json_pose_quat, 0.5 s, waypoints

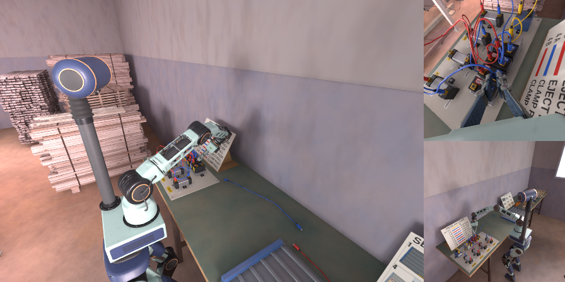R 515 401 103, -42 49 -76, 76 65 0, 12. Base. Camera -15 -695 818, 45 78 -43, 86 -50 -2
{"arm": {"position": [0.515, 0.401, 0.103], "rotation": [0.311, -0.391, -0.854, -0.145], "gripper": 0.012}, "base": [0.000, 0.000, 0.000]}

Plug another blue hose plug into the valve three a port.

{"arm": {"position": [0.514, 0.400, 0.103], "rotation": [0.309, -0.392, -0.855, -0.143], "gripper": 0.028}}
